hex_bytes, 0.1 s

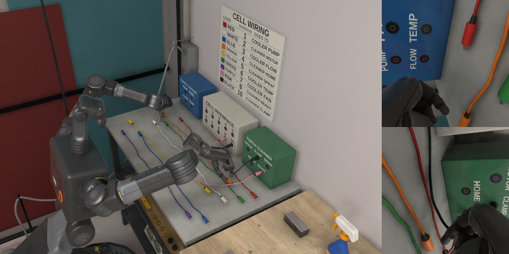R 162 1174 1243, 36 71 -61, 86 0 51, 12, tips 15 28 124, 15 66 126, 6 44 74, -10 40 66, -21 39 59. L -167 1175 1805, -37 70 61, -86 0 -52, 19, tips 15 -23 124, 15 -71 125, 6 -43 74, -10 -40 66, -21 -39 60. Base. Camera 1215, 0 59 81, 100 0 0

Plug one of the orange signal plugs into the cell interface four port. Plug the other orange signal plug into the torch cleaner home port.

7ED808818800800800E0980080080080080080080080080080080080080080080080F7FA7EB800800800CC2800800800800800800800800800800800800800800800800800800
